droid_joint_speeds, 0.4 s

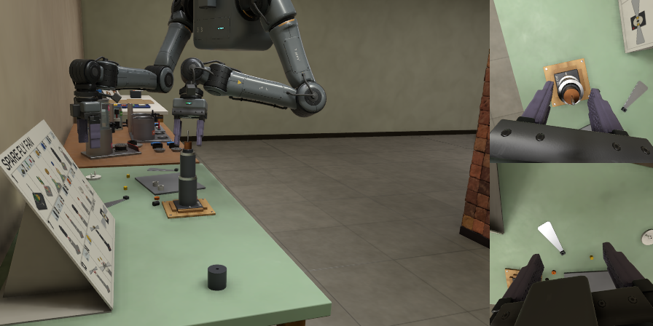R joints 29 -15 -25 68 1 -100 27, 541 22 188, 0 0 -100, 0 -100 0, 94. L joints -17 25 -17 132 -6 -102 -102, 333 256 207, 22 25 -94, 74 -68 -1, 54. Torso joints 553. Base. Camera 960 1319 438, -60 -76 -23, -79 61 3

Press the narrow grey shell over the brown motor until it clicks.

[0.00, 0.00, 0.00, 0.00, 0.00, 0.00, 0.00, 0.00, 0.05, -0.09, 0.07, 0.17, 0.02, -0.24, -0.14, 0.43, 0.000, 0.000, 0.000, 0.000]
